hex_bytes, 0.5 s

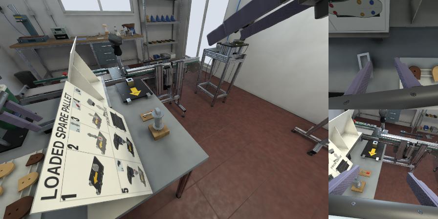R 166 40 323, -46 57 69, 83 0 55, 128. L -542 352 312, 24 95 19, 61 0 -79, 61. Base. Head -5 41. Camera 456, 0 66 75, 100 0 0

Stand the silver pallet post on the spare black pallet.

81B7D48298117FF7F40007A58187E48097FF7E7862800800803800800
